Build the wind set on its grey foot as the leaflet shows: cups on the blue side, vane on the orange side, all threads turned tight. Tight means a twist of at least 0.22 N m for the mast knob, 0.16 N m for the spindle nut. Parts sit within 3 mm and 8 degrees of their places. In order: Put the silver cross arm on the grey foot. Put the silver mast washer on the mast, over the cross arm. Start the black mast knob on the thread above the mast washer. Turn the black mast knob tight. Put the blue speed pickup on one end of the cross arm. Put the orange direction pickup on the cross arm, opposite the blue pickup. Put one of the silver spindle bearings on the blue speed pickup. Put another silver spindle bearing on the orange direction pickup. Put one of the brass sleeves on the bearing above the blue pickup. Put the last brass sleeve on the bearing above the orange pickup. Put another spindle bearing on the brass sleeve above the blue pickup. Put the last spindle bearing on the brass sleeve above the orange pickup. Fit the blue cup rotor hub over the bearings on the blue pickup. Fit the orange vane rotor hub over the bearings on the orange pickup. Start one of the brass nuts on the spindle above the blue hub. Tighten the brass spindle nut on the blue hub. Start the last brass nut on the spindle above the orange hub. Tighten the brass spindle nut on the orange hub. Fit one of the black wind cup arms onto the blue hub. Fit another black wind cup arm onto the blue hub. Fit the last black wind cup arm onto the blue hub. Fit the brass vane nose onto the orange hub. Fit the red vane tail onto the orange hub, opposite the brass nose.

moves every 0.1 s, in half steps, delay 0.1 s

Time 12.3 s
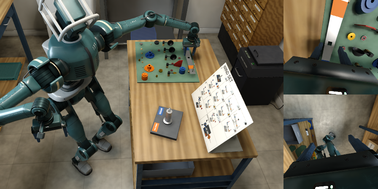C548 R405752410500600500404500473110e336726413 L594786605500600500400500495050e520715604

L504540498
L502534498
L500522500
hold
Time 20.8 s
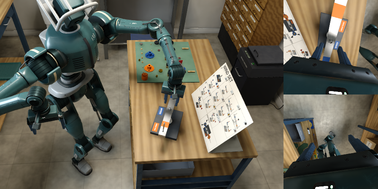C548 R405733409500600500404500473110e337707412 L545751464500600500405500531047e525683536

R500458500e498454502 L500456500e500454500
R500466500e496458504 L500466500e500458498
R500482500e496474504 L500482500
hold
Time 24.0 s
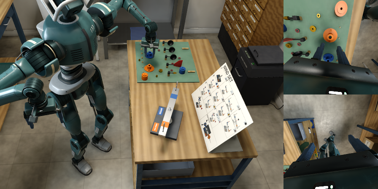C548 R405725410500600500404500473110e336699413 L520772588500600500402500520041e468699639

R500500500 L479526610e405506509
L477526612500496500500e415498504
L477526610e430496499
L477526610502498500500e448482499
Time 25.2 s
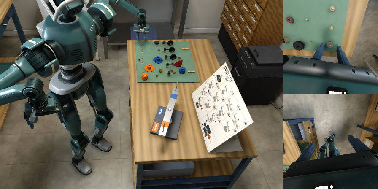C548 R405725410500600500404500473110e336699413 L508786647500600500401500514041e445690640

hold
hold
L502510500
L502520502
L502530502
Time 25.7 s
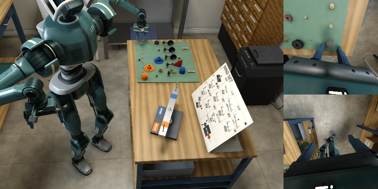C548 R405725409500600500404500473110e336699413 L508787647500600500401500514041e446691641

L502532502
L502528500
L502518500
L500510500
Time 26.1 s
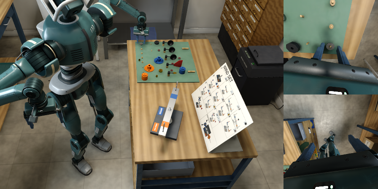C548 R405725410500600500404500473110e336699413 L508793648500600500401500514041e448694641

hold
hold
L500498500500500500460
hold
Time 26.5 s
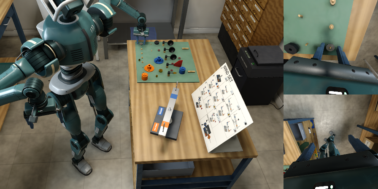C548 R405725410500600500404500473110e336699413 L508794648500600500401500514041e448694641

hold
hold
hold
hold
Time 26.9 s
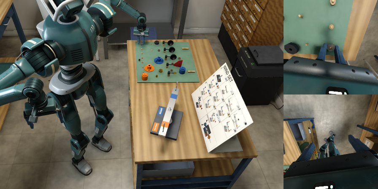C548 R405725410500600500404500473110e336699413 L508794648500600500401500514025e448694641

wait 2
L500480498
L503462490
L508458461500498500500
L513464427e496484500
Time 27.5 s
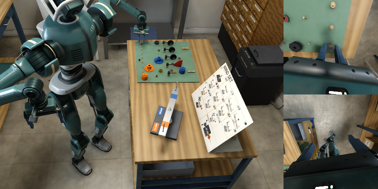C548 R405725410500600500404500473110e336699413 L509788645500600500401500513025e447690641

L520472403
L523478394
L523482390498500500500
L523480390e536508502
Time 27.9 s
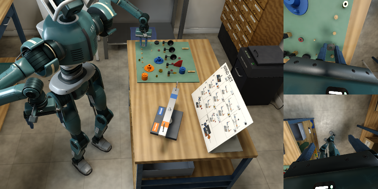C548 R405725410500600500404500473110e336699413 L513783623500600500401500513025e452688641

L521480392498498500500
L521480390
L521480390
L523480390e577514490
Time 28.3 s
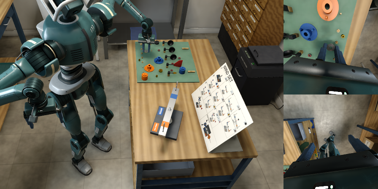C548 R405725410500600500404500473110e336699413 L517778600500600500401500512025e463690641

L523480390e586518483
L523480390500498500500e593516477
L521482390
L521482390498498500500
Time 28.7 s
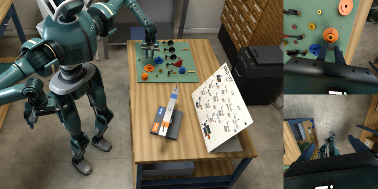C548 R405725410500600500404500473110e336699413 L522774578500600501401500511025e483693636

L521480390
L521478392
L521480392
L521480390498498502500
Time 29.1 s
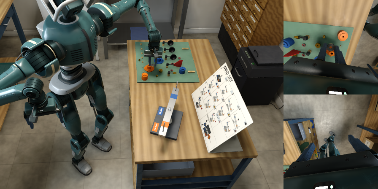C548 R405725410500600500404500473110e336699413 L527770555501600500401501511025e504692623

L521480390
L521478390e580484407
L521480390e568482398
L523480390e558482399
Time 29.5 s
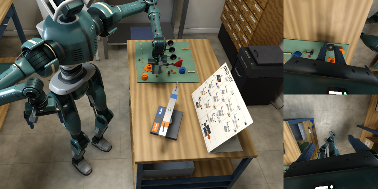C548 R405725410500600500404500473110e336699413 L531766532500600500400500510025e521689603

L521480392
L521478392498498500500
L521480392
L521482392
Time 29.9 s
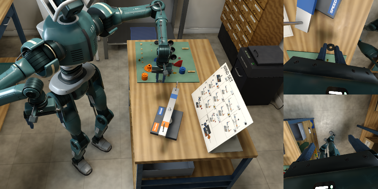C548 R405725410500600500404500473110e336699413 L536762509500600500400500509025e530687581

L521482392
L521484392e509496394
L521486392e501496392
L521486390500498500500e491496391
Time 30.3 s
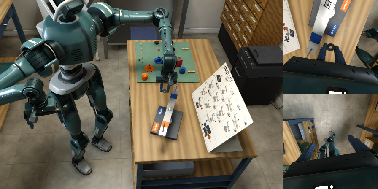C548 R405725410500600500404500473110e336699413 L540759486500600500400500509025e532686559

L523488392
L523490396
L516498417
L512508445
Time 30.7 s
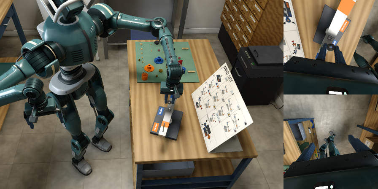C548 R405725409500600500404500473110e337700412 L544757465499600501400499508025e527689537

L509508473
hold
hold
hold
